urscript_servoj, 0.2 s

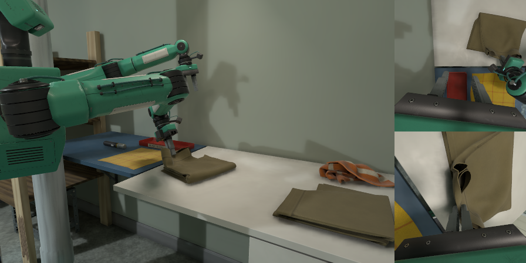R joints 98 -7 -111 73 92 -96 65, 591 61 60, 10 -45 -89, 20 -86 46, 6. L joints 106 24 -83 56 99 -95 -42, 768 182 336, 15 -19 -97, -96 -24 -10, 50. Torso joints 535. Base. Camera 72 -962 383, 53 83 -19, 84 -54 0
servoj([1.7067, -0.1197, -1.9417, 1.2783, 1.6088, -1.6769, 1.1319]) # right
rq_move(242) # right
servoj([1.8496, 0.4245, -1.4572, 0.9814, 1.7322, -1.6620, -0.7336]) # left
rq_move(139) # left
set_torso([0.535])
set_base([0.000, 0.000, 0.0000])

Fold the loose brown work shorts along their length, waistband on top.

servoj([1.6864, -0.1727, -1.9607, 1.2291, 1.5956, -1.6954, 1.1284]) # right
rq_move(240) # right
set_base([0.000, 0.000, -0.0004])
